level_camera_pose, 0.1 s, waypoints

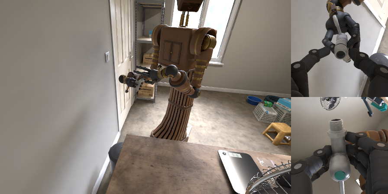R -37 411 913, 61 -13 -78, 71 52 47, 18, tips 0 -19 145, 23 16 147, 0 16 147, -23 16 147. L 7 357 897, -69 47 55, 64 75 17, 31, tips 0 25 145, 23 -102 129, 0 -24 146, -23 -103 129. Camera 1491, 2 49 87, 100 -4 0
R491603478561487422571552547018t500500500i500500500m500500500r500500500 L502589474431547555564575517031t500500500i500500500m500500500r500500500

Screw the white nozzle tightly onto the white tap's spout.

R491603478561487422571552547004t500523490i500487495m500486495r500486494 L502589474431547555564575517021t500497499m500502499
